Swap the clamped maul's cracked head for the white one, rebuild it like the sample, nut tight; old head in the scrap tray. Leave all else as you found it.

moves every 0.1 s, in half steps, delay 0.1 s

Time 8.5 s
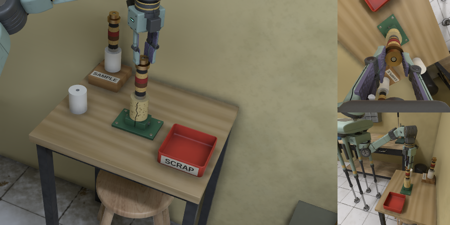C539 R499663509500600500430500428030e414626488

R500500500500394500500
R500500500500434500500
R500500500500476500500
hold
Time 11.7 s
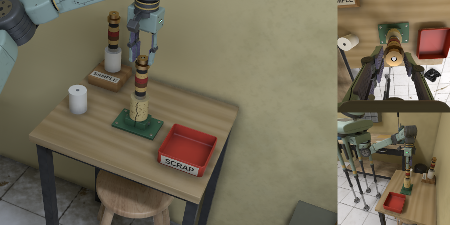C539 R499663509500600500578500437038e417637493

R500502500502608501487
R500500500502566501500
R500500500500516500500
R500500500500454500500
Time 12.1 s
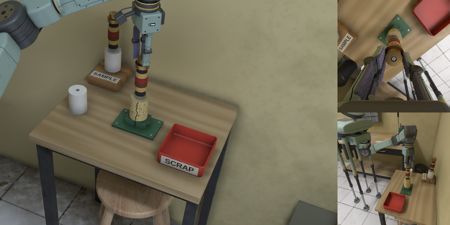C539 R499663509500600500539500408031e418639494

R500500500500406500500
R500500500500388500500
R500500500500382500500
R500500500500380500492e492474490
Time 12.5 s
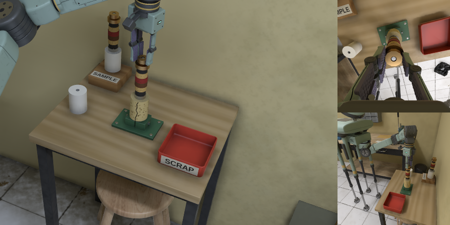C539 R499663509500600501592500461030e417636493

R500500500500380500500
R500500500500380500500
R500500500500382500500
R500500500501382498500
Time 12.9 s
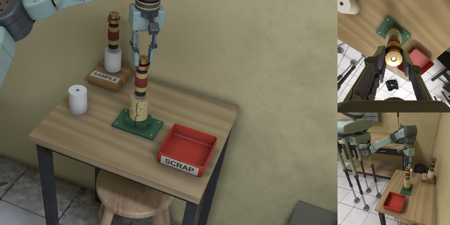C539 R499663509499600500588500547030e416631491

R500500500501384498500
R500500500501380498500
R500500500500382500500e497488493
R500500500500382500500e497496498
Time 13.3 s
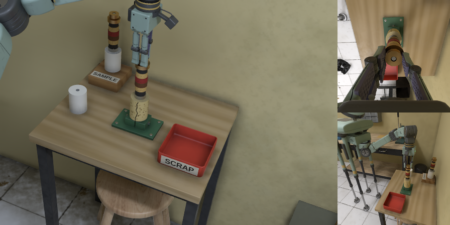C539 R499663509500600500518500598030e415627489

R500500500500384500500e497496498
R500500500501382498500e497502501
R500500500501382498500
R500500500500382500500e499502502
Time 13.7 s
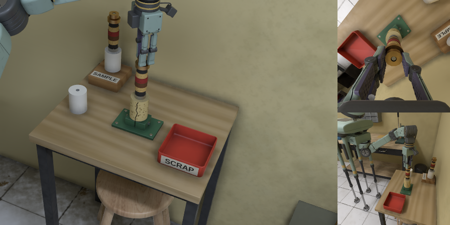C539 R499663509500600500436500577030e415626488

R500500500500382500500
R500500500500382500500e502502501
R500500500500380500500e500504500
R500500500500380500500e500502500
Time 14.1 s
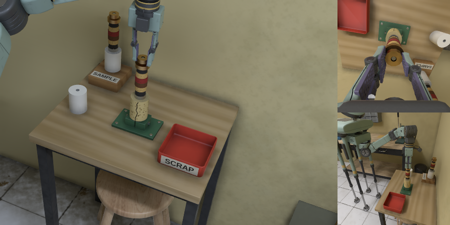C539 R499663509500600500400500499030e415627488

R500500500500382500500e500500500
R500500500500384500500e498496499
R500500500500384500500e499502502
R500500500500384500500
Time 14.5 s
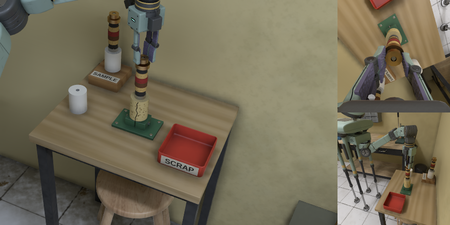C539 R499663509500600500438500421030e415627489

R500500500500392500500
R500500500500432500500
hold
hold
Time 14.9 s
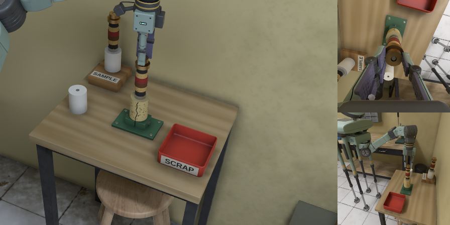C539 R499663509500600500485500401030e414624487

hold
R500500500500500500510
R500500500500508500508
R500500500500550500500e502518508
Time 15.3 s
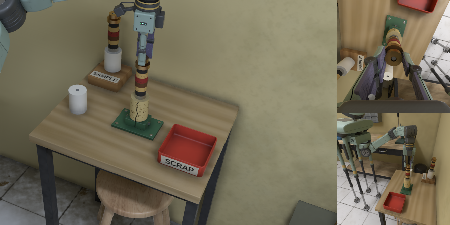C539 R499663509500600500483500401037e414624487

R500500500500594500500
R500500500500612500500
R501500498500614500500
R501500498500618500500
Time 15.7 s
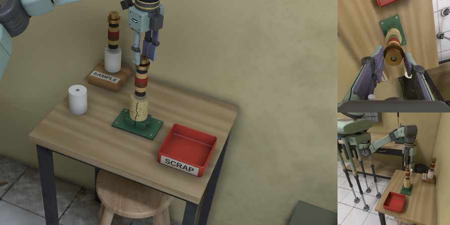C539 R499663509500600500419500441038e415629490

R500502500500620500500
R500500500500616500500
R500500500502618501500
R500500500500620500500
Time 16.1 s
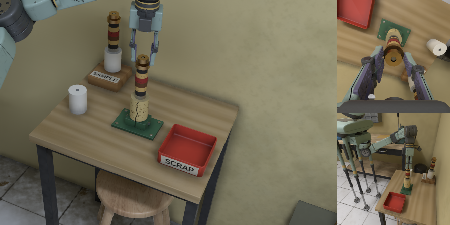C539 R499663509500600500404500527038e416634492

R500500500500616500500
R500500500500616500500
R500500500500620500500e500500500
R500500500500616500500
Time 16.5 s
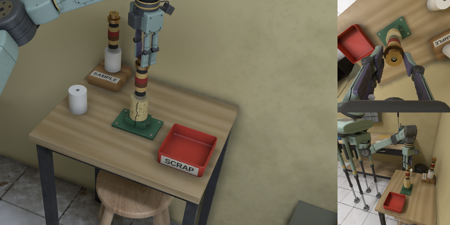C539 R499663509500600500460500592038e417636493

R500500500500618500500e502502501
R500502500500616500500e498494499
R500500500502616501500
R500498500500616500500
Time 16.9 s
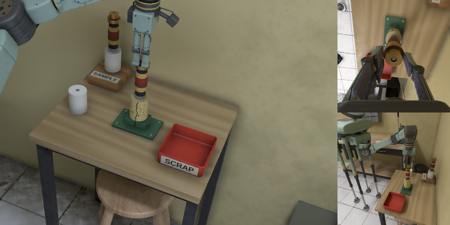C539 R499663509500600500546500589038e417636493

R500500500500618500500e500498500
R500502500500618500500
R500500500500618500500
R502500501500616500500e499494497
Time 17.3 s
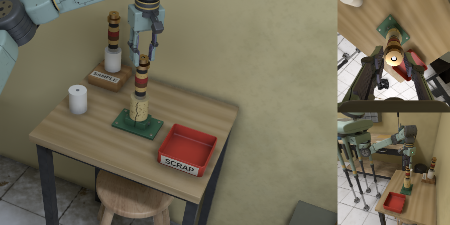C539 R499663509500600500598500521038e418637493

R500500500500616500500e496486495
R498498499502618501500
R500500500500620500500
R502502501499618502500
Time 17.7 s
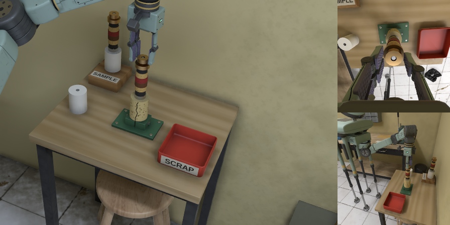C539 R499663509500600500578500437038e417637493

R500500500500608500487e503506502
R500500500500568500500
R499500502502516501500
R500500500500454500500
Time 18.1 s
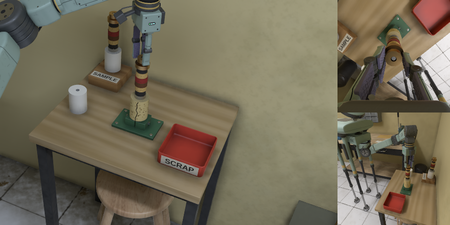C539 R499663509500600500538500407031e418638493

R500500500500406500500
R500500500500386500500
R500500500500384500500
R500500500500384500492e492474490
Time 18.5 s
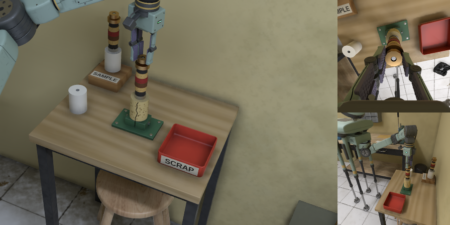C539 R499663509500600500587500451030e417636493

R500500500500384500500
R500500500500382500500
R500500500500380500500
R500500500500380500500
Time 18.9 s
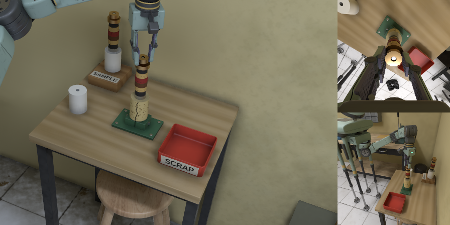C539 R499663509500600500589500547030e416630490

R500500500500382500500
R500500500500382500500
R500500500500380500500e498494496
R500500500500380500500
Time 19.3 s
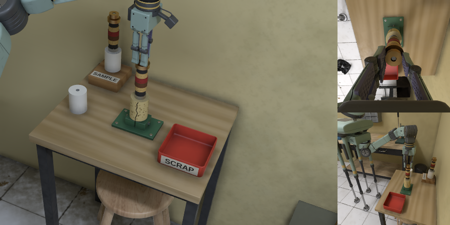C539 R499662509500600500520500598030e415626488

R500500500500382500500e501504503
R500500500500384500500
R500500500500382500500e501504503
R500500500502380501500
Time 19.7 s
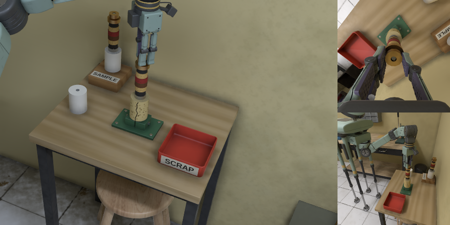C539 R499662509500600500436500577030e415626488

R500500500500384500500e499502502
R500500500500382500500e499504502
R500500500500384500500e501506503
R500500500502382501500e500502500
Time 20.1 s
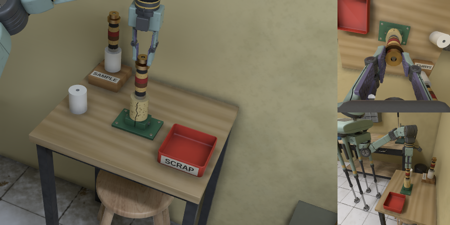C539 R499662509500600500400500499030e415627488

R500500500500384500500e498498499
R500500500500380500500e500502500
R500500500500382500500
R500500500500384500500
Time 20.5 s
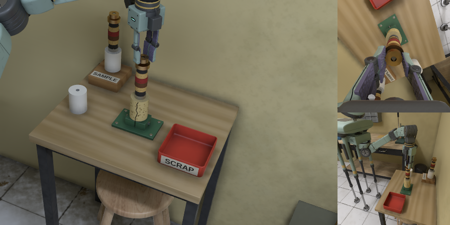C539 R499662509500600500437500422030e415626488

R500500500500390500500
R500500500500432500500
R500500500500474500500
hold
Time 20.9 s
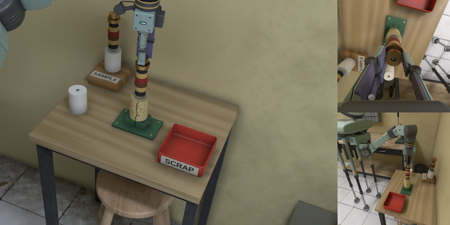C539 R499662509500600500485500401030e414622486

hold
R500500500500500500510
R500500500500508500508
R500500500500548500500
R500500500500592500500
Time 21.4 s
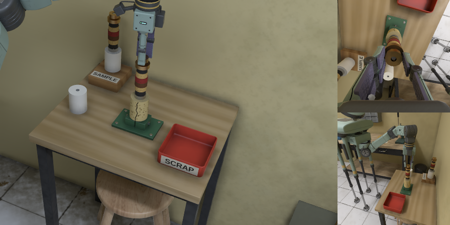C539 R499662509500600500478500403038e414623486

R500500500500612500500
R500502500502618501500e506530518
R500500500500618500500
R500500500500616500500
